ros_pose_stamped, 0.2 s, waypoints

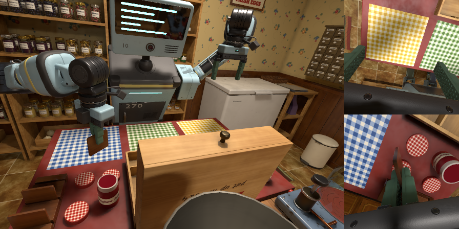R 517 -215 146, 0 0 -100, 77 63 0, 4. L 408 287 321, 0 0 -100, 0 -100 0, 110. Base. Camera 978 -168 468, -83 34 -45, 32 94 11
right_pose: {position: {x: 0.5171, y: -0.2148, z: 0.1461}, orientation: {x: -0.428, y: -0.904, z: 0.000, w: 0.001}}
right_gripper: {position: 0.0043}
left_pose: {position: {x: 0.4077, y: 0.2869, z: 0.3211}, orientation: {x: -1.000, y: 0.000, z: 0.000, w: 0.000}}
left_gripper: {position: 0.1100}
base: {forward: 0.0000, left: 0.0000, turn_left: 0.000}

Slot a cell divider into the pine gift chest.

right_pose: {position: {x: 0.5167, y: -0.1779, z: 0.1462}, orientation: {x: -0.354, y: -0.935, z: -0.001, w: 0.003}}
right_gripper: {position: 0.0000}
left_pose: {position: {x: 0.4077, y: 0.2868, z: 0.3208}, orientation: {x: -1.000, y: 0.000, z: 0.000, w: 0.000}}
base: {forward: -0.0002, left: -0.0003, turn_left: 0.000}
